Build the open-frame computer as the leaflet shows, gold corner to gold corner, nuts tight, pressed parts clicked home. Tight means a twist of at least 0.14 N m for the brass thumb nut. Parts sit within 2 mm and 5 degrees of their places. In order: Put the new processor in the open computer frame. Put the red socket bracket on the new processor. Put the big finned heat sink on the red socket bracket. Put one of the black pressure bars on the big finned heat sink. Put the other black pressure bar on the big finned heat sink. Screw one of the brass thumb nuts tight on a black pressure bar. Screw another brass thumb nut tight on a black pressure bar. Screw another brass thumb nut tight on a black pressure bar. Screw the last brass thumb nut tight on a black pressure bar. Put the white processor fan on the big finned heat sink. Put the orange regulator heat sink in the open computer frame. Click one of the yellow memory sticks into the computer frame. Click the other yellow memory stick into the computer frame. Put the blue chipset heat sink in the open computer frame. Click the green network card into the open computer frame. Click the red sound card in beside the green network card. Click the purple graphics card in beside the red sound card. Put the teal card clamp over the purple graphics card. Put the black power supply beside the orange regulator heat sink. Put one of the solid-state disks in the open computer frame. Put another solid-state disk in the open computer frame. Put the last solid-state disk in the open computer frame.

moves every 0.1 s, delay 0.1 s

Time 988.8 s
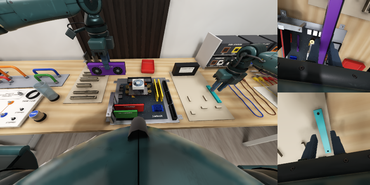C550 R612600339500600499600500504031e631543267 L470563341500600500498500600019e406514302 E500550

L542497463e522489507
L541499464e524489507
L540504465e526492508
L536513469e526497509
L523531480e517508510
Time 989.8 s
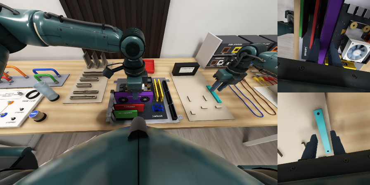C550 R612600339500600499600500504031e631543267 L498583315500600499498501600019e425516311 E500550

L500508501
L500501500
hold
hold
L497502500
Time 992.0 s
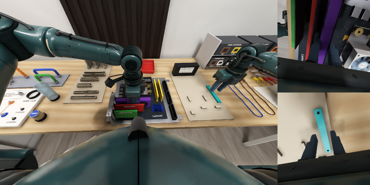C550 R612600339500600499600500504031e631543267 L497592315500600500498500600019e424521312 E500550

L501502500
L501499500
L501498500
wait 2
R500506499
R500512498 L500500500500500500510
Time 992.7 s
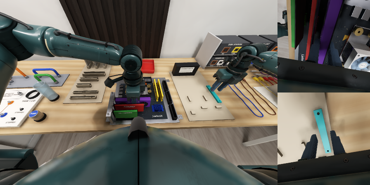C550 R612600339500600499600500504031e631543267 L497592315500600500498500600019e424521312 E500550

R500514498 L500500500500500500505
R500512499 L500499500
R499508500 L500492500
R500504500501501500468 L499482500
L494472501500497500500e493483493
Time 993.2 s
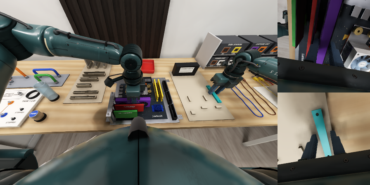C550 R612606338500600499600500503031e631544266 L497590315500600500498500600024e423520312 E500550

R500500500500500500500 L488468503500493500500
L480475507500488500500
L473485510500484500500
L469492510500483500500
L468495510499483500500
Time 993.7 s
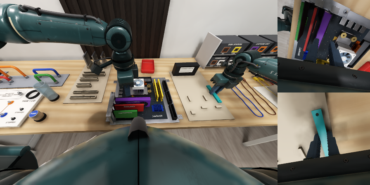C550 R612606338500600499600500503016e631544266 L489577318501600501480499598024e415514306 E500550

L468496510499482500500e475498485
L469496510500482500500
L469496510500483501500
L469497511500482501500
L469496511500482500500
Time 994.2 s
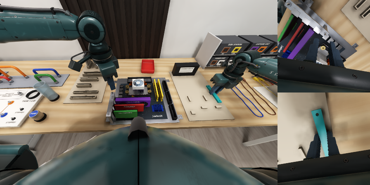C550 R612606338500600499600500503016e631544266 L471574323500600500449500586024e401514298 E500550

L469496510500483500500
L469496510500483500500
L469496510500482500500e485501485
L469496510500482501500e486500485
L469496510500483501500e487501486
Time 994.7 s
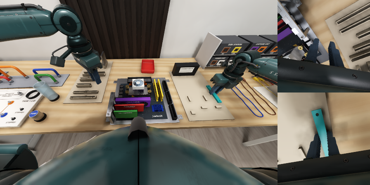C550 R612606338500600499600500503016e631544266 L454572329501600500423501564024e390516290 E500550

L469497510500482500500e488504487
L469497510500482500500e489503487
L469496510500483500500
L470495511500483500500
L469496510500482501500
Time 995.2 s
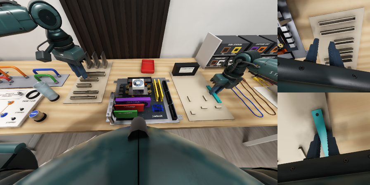C550 R612606338500600499600500503016e631544266 L437570335501600500406501534024e383517282 E500550

L469497510500482501500
L469496510500483500500
L469496510500483500500
L469496510500482500500
L469497510500482500500e498498496
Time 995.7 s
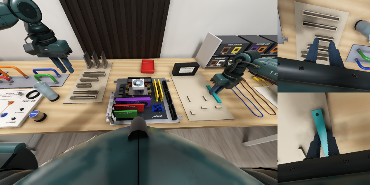C550 R612606338500600499600500503016e631544266 L420568341501600500400501501024e380519278 E500550

L469497510500482501500
L470496510501483501500
L474497509501486500500
L479497507500488500500
L485498505500491500500
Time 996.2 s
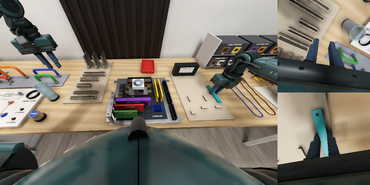C550 R612606338500600499600500503016e631544266 L403566346500600500405501469024e379519276 E500550

L490498503500494500500
L495499502
hold
L500500500500500501500
hold
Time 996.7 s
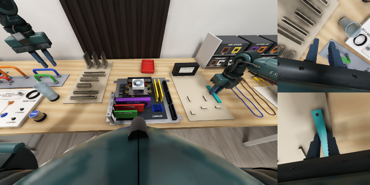C550 R612606338500600499600500503016e631544266 L398565348501600500409501459024e379520276 E500550

R500499500
R498492499500498500500
R494484499500496500500
R486482497500492500500
R479485495500487500500
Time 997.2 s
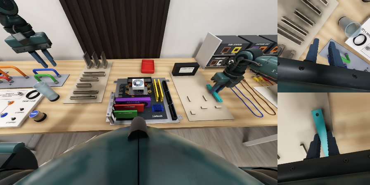C550 R611603338500600499600500506016e631543266 L398565348500600500409500459024e379519276 E500550

R475487494500483500500
R473488494500482500500
R472490494499482500500
R472492493499482500500
R471493493500482500500
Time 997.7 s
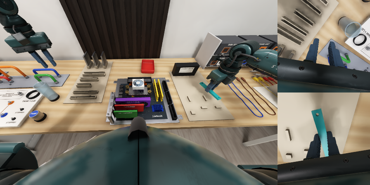C550 R597595335500600499593500536016e631542268 L398565348500600500409500459024e379519276 E500550

R471493494500482500500
R472493494500481501500
R472493494500481501500
R471493493500482500500
R471493493500482500500
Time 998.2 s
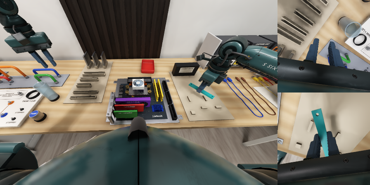C550 R581591332500600499575500566016e628543274 L398565348500600500409500459024e379519276 E500550

R472493494500482500500e492497514
R472493494500482500500e491497515
R472494493500482500500e491497515
R472494493499482500500 Le500500499
R472492494499482500500
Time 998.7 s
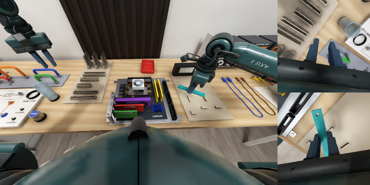C550 R565587328500600500547500588016e623541282 L398565348500600500409500459024e379519276 E500550

R472493494500482500500
R472494494500482501500
R471493494500481501500
R472493493500482500500
R472494493500482500500
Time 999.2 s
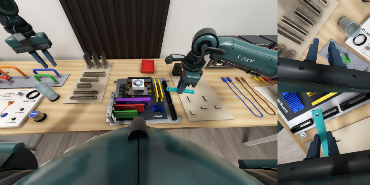C550 R549584325500600499514501599016e616540292 L398565348500600500409500459024e379519276 E500550

R471495494500481500500
R471495494500482500500
R472495494500482500500
R472496494500482500500
R472497494500482501500
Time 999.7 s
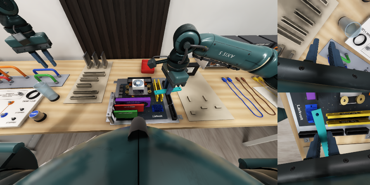C550 R534581322501600499478501598016e604539301 L398565348500600500409500459024e379519276 E500550

R472497493500482501500
R472497493500482500500
R471497494500482500500e474492513
R471498494500481500500e475486511 Le500499499
R472499494500481500500e476488509
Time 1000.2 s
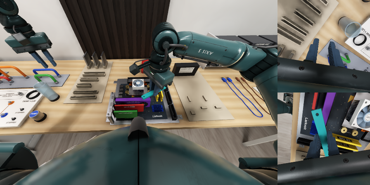C550 R517579318501600499446501584016e591538309 L398566348500600500409500459024e379519276 E500550

R472499494500482500500e473497509
R472498493500482501500e472500508
R472498493500482501500
R472499494500482500500
R471499494500482500500
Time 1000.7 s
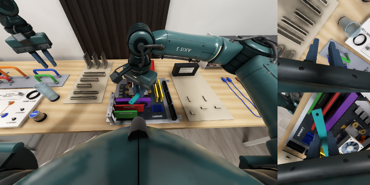C550 R502579315500600499420501560016e576535314 L398566348500600500409500459024e379519276 E500550

R471500494500482500500
R472500494500482500500
R472500494500482501500
R472502493500482501500
R473504493500482500500
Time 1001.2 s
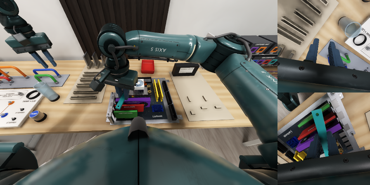C550 R486578312501600499404501528016e560534316 L398566348500600500409500459024e379519276 E500550

R476505495500484500500
R480505496500487501500
R486504497501491501500
R491503498501494500500
R495502499500497500500
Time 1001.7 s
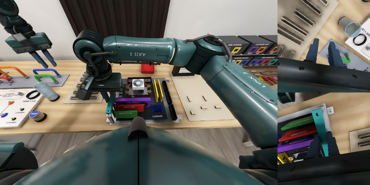C550 R474581309501600500400501501016e548535315 L398566348500600500409500459024e379519276 E500550

hold
hold
hold
R499502500
R498505500500500499500
R499507500
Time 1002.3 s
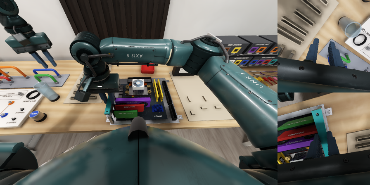C550 R472582309501600500400501498016e546535315 L398566348500600500409500459024e379519276 E500550

R500507500
R500507500
R500507500
R500508500
R500509500
hold
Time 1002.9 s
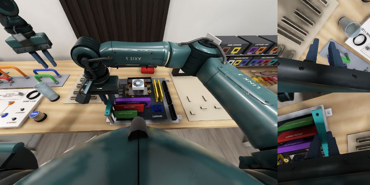C550 R472584309501600499400501498016e546536315 L398566348500600500409500459024e379519276 E500550

hold
R500505501
R500502501
R500498501
R500495501
R500495500
R500497500
hold
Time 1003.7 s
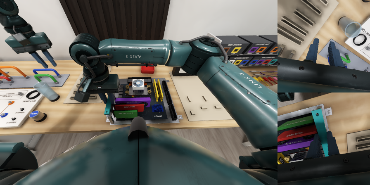C550 R472582309501600500400501498016e546535315 L398565348500600500409500459024e379519276 E500550

R500500500
hold
R500502500
R500503500
R500505500
R500506500
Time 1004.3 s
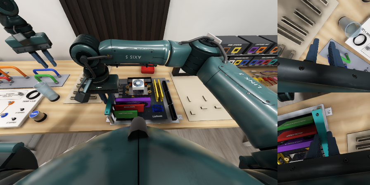C550 R472583309501600500400501498016e546535315 L398566348500600500409500459024e379519276 E500550

R500506500
R500506500
R500505500
hold
hold
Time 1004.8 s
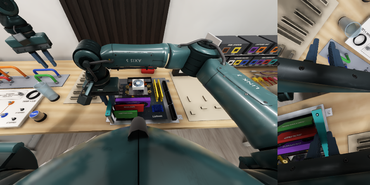C550 R472586309501600500400501498016e546537315 L398566348500600500409500459024e379519276 E500550

R500506500
R500511500
R500515500
R500518500
R500518499
hold
R500512499
